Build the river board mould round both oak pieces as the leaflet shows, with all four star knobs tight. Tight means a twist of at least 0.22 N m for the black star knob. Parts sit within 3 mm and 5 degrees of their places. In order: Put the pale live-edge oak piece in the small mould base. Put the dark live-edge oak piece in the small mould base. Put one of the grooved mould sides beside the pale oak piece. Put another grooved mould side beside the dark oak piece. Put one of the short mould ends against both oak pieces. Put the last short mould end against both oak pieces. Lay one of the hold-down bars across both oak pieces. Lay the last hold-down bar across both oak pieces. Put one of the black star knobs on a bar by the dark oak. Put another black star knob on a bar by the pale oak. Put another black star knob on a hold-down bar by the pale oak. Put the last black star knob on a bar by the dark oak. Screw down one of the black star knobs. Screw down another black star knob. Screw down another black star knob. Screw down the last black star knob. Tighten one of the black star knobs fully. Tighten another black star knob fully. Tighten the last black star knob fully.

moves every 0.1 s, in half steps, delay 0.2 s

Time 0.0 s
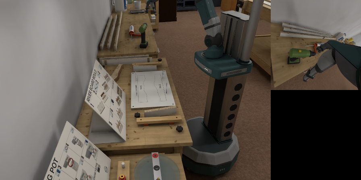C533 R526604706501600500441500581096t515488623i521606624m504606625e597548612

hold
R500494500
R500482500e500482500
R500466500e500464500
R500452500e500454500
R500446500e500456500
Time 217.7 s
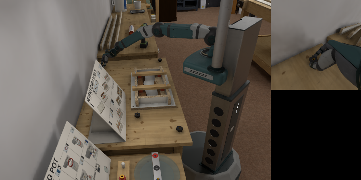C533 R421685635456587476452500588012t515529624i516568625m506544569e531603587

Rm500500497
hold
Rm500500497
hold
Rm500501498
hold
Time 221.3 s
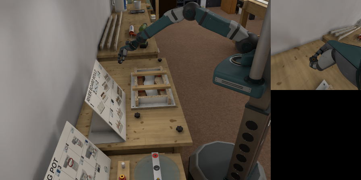C533 R467656587457587475450500586013t515529624i515568625m506545563e578569541

R498502501 B468500501
B480500500
hold
hold
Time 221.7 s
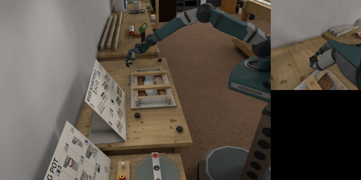C533 R479655575457587475449500586013t515529624i515568625m506545563e588569531

R500502500 B500500500
R514500492
R527500483
R536506478
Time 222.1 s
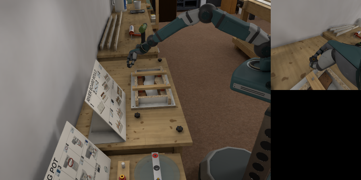C533 R479656574457587475449500586013t515529624i515568625m506545563e589567530

R538512477500498500500
R532514479
R519516486
R508512494
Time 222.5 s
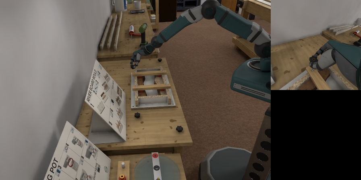C533 R487657570457587475449499586013t515529624i515568625m506545563e592562529

hold
hold
hold
hold
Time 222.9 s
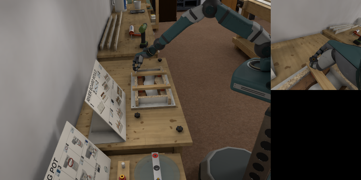C533 R489660568457587475449500586013t515529624i515568625m506545563e592561529

hold
R501500502t502512497m500500499
hold
hold
hold
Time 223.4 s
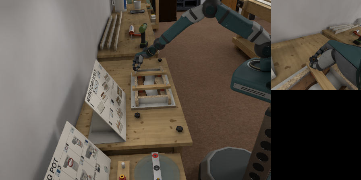C533 R489659569457587475449500586013t516529624i515568625m506545563e592561529

R500502500
R502504499
R502506499
R502508499
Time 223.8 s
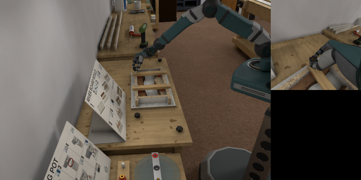C533 R489660568457587475449500586013t516529624i515567625m506545563e591562529

R500510500
R500510500
R500510500
R500510500
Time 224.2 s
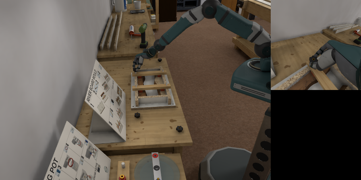C533 R489662568457587475449500586013t516529624i515567625m506545563e591563529

hold
R501502502
hold
hold
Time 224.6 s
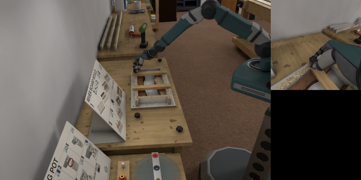C533 R489663568457587475449500586013t516528625i515567625m506545563e591563529

Rt500510498i501491498
Rt500503499i500497499
Rt500499500i500501500
Rt500497500i500503500
Rt500495500i500505500
Rt499492500i500508500m500499505
Rt499494500i500505500m500499506
Ri500502500m500500506
